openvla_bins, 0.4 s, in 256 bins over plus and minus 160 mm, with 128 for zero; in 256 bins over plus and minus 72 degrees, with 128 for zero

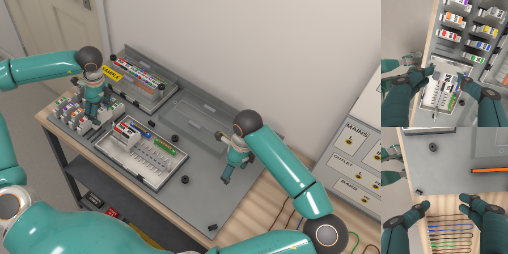R 127 131 1082, -5 59 81, 60 -63 50, 55, tips 0 -37 146, 12 36 147, -12 36 147. L -293 -49 1210, -6 59 80, 39 -73 56, 43, tips 0 29 145, 12 -26 147, -12 -38 147. Base. Camera 1126, 6 -59 -80

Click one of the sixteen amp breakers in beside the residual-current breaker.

128 128 128 128 128 128 113 128 128 128 128 128 128 128 128 128 196 143 106 128 128 128 58 128 128 128 128 128 128 128 128 128 128 128 128
